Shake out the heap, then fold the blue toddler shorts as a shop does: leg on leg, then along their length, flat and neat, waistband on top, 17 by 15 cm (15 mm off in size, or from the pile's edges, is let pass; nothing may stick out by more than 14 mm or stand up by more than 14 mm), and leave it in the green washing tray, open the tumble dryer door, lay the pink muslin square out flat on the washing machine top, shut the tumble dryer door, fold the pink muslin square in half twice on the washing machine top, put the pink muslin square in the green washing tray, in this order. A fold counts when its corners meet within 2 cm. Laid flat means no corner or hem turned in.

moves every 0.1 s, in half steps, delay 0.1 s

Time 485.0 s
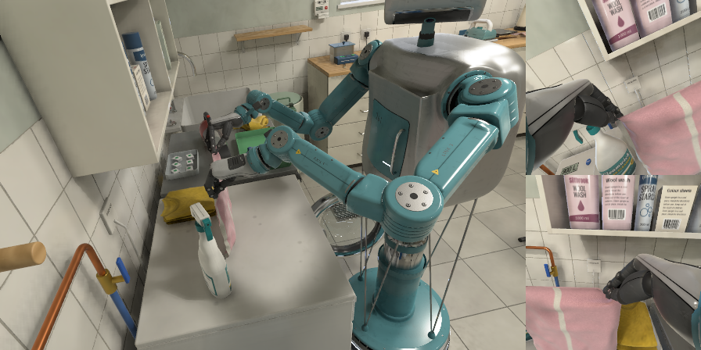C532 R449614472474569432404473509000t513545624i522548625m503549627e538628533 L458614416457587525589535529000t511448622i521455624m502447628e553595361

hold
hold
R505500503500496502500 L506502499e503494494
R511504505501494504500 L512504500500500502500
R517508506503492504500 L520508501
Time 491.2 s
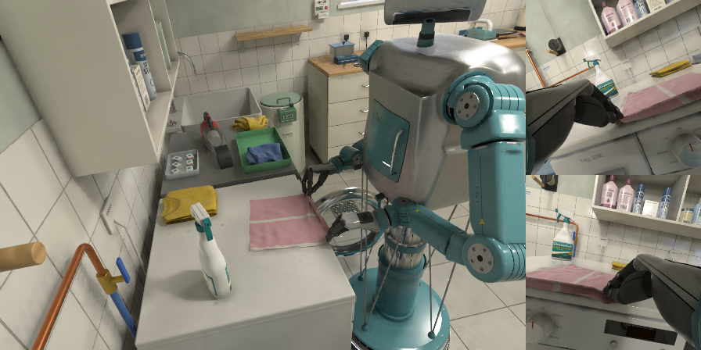C532 R523672485454566441415448508000t513546623i522548625m503550627e626634544 L532672429435574516574558534000t511448621i521455624m502447628e601631362

hold
R496492503502502500500 L496494499500500498500
R492484501506504497500 L492484499499500496500
R486474500508506497500 L484474500499502494500
R480466501510506497500 L478468499497502492500
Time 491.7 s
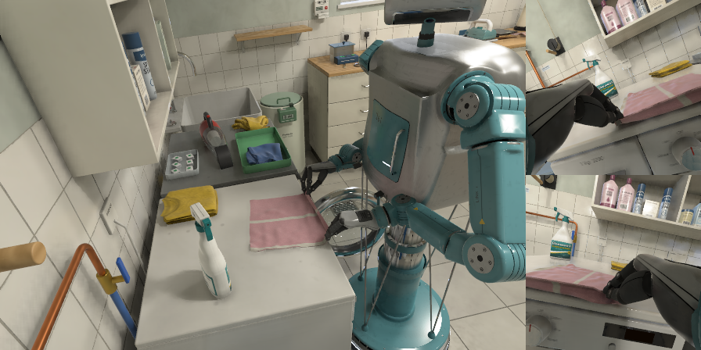C532 R521669485454569444414449508000t513546623i522548625m503550627e627634541 L531669429436575517576556533000t511448621i521455624m502447628e601630362

R471460498512506496500 L471460496497502492500
R467454496512506496500 L467456494499502492500
R465452497512506496500 L463454495499502494500e468482486
R465452497512506496500e475518467 L465454495499502494500e464482489
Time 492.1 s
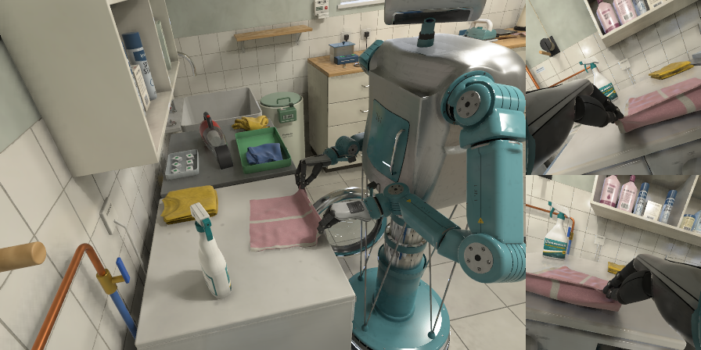C532 R515660484454574451413451507000t513546623i522548625m503550627e625636534 L524660429441579517579553532000t511448621i521455624m502447628e596628360

R465454497510506497500e465522479 L465454493497502492500
R465454495510504497500e452526490 L465454493497502492500
R463454495509500495500e440528502 L463454493499502494500
R461454497509500495500e429526512 L463454493499502494500
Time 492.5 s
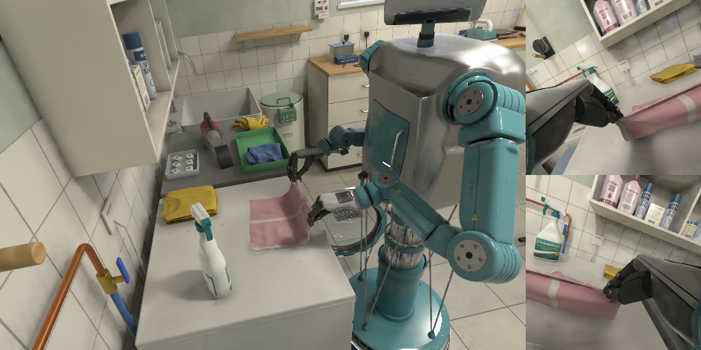C532 R508651483455579457412453506000t513546623i522548625m503550627e616641531 L517651428445582517582549530000t511448621i521455624m502447628e589625358

R461454497510500497500e422524517 L463454493497502494500
R463456495508498497500e416522517 L463456493497502494500
R463456495508498497500e410518518 L463456493499502494500
R461456495508498497500e405512517 L462456491499502494500
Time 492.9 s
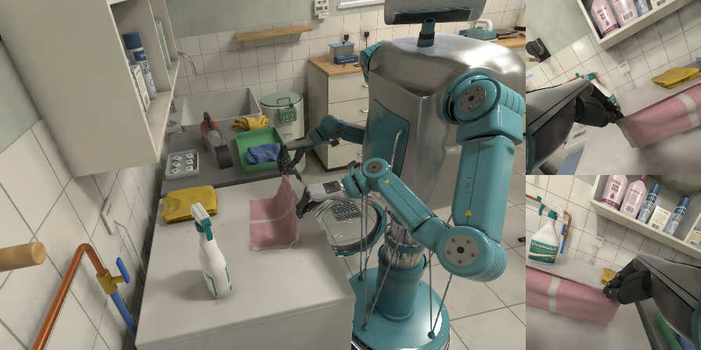C532 R501642481458582461411455502000t513546623i522548625m503550627e599646535 L510642427448584517584546529000t511448621i521455624m502447628e582621357

R461456495508500497500e403506515 L462456491497502494500
R461458495507500495500e401500513 L460458491497502494500
R461458497507498495500e399492514 L460458491
R459458497508498497500e400486509 L460458491499502496500
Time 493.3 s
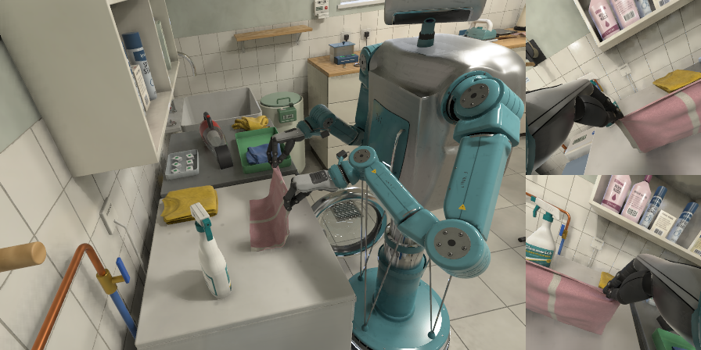C532 R493634480461585464409458499000t513546623i522548625m503550627e579646537 L502634425451586516586543528000t511448621i521455624m502447628e574616357

R459458495510498497500e407484500 L460458491499502494500
R459458495509500495500e409476498 L458458491499502494500
R459458495507500495500e411470502 L458458490499502494500
R457460496508500497500e421470497 L458458491497502494500
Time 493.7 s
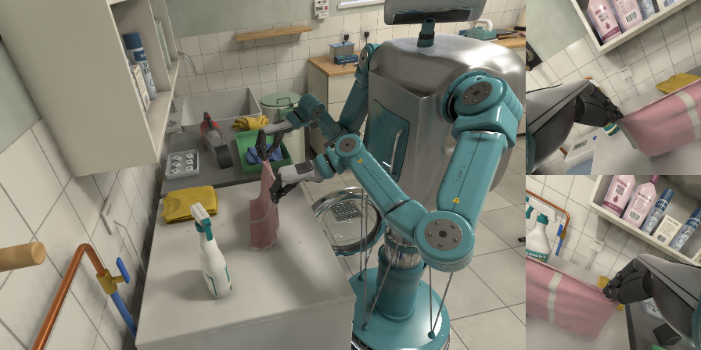C532 R485625479464588469408461496000t513546623i522548625m503550627e560641537 L494626424455588517588540526000t511448621i521455624m502447628e568611357

R457462496506498497500 L457460492
R457462496504498497500 L456460490499500496500
R455462496504500497500 L456460490499500496500
R455462496506500497500e438462490 L456460490499502496500
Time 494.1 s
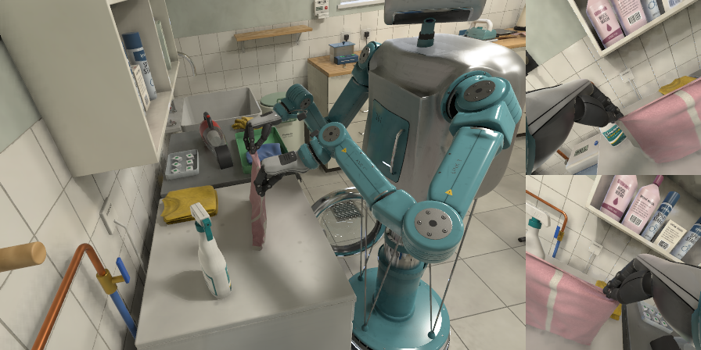C532 R476618477466589471408462494000t513546623i522548625m503550627e547636533 L485618422458589516589537526000t511448621i521455624m502447628e561606359

R455462496505500495500e436454503 L457462492499502496500
R455464496e441454500 L456464490499502496500
R457468496504500497500 L458468491499500496500
R463474497504500497500 L464472491499500496500
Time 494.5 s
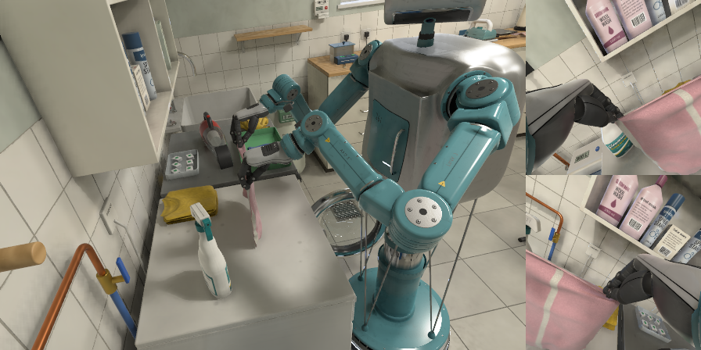C532 R467611476468591473407465492000t513546623i522548625m503550627e536627532 L476611421461591516591534525000t511448621i521455624m502447628e556601361

R472480500504500497500 L473478492
R480486501 L481484494
R488492502502500500500 L489490495
hold
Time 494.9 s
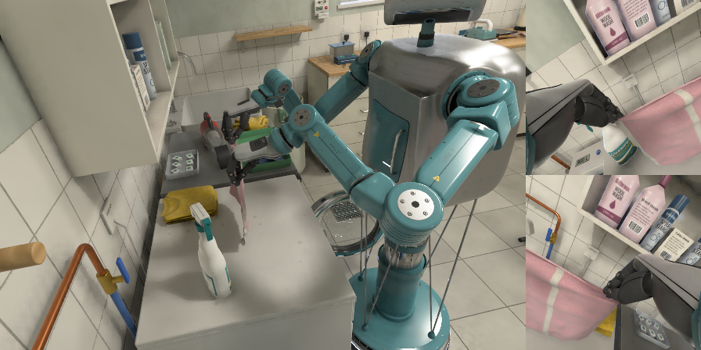C532 R463608475470592475406466491000t513546623i522548625m503550627e532623531 L472608420462591516591534525000t511448621i521455624m502447628e553598362

hold
hold
hold
hold
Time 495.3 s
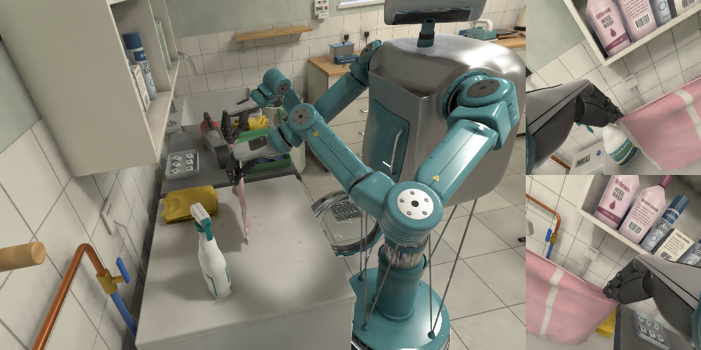C532 R463607475469592475406466491000t513546623i522548625m503550627e532623530 L472608420462591516591534525000t511448621i521455624m502447628e553598362

hold
hold
hold
L499500496500500498500
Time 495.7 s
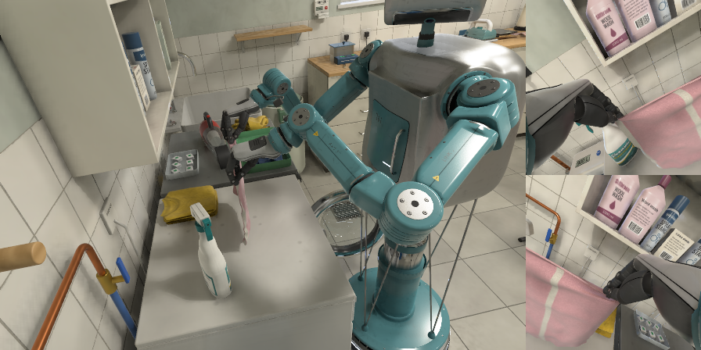C532 R463607475469592475406466491000t513546623i522548625m503550627e532623530 L472608420462591516591534525000t511448621i521455624m502447628e553598362

hold
hold
hold
hold
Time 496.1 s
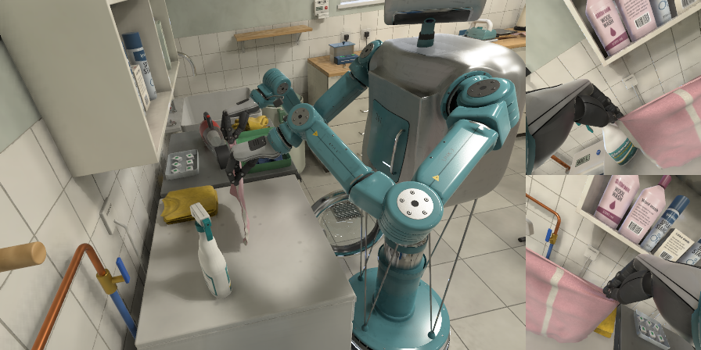C532 R463607475469592475406466491000t513546623i522548625m503550627e532623530 L472608420462591517591533525000t511448621i521455624m502447628e553598362

hold
hold
hold
hold
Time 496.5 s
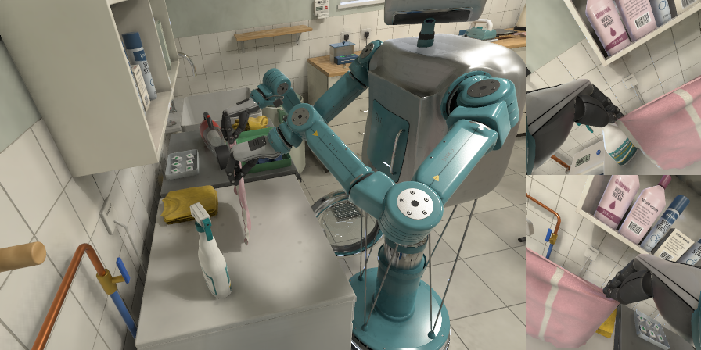C532 R463607475469592475406466491000t513546623i522548625m503550627e532623530 L472608420462591517591533525000t511448621i521455624m502447628e553598363

hold
hold
hold
hold
